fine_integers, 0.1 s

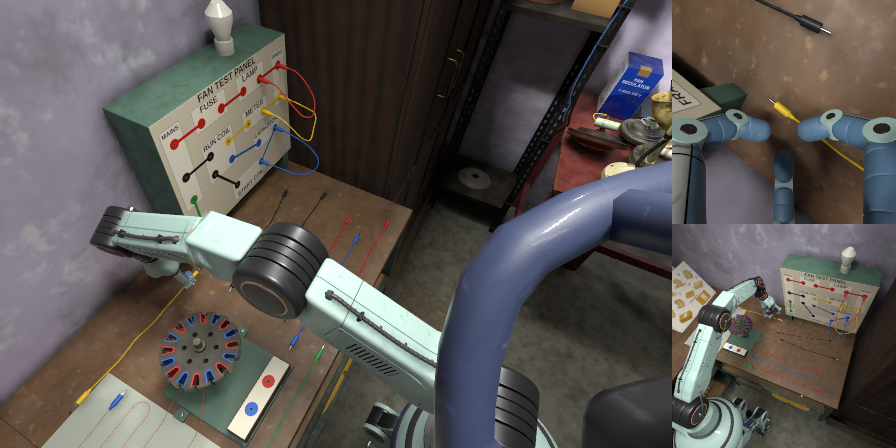R 650 -44 79, 3 -33 -94, -6 94 -33, 27, tips 0 -21 133, 19 10 132, -19 11 133. Base. Camera 141 236 852, 26 -58 -77, -88 -46 5
65012,-4385,7866,-998,30749,-5293,2688,0,-2129,13265,1902,1046,13224,-1851,1060,13251,0,0,0

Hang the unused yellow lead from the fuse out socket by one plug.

66309,-4331,5649,-344,30787,-5590,2673,0,-2122,13265,1922,1087,13221,-1896,1038,13230,13,0,2
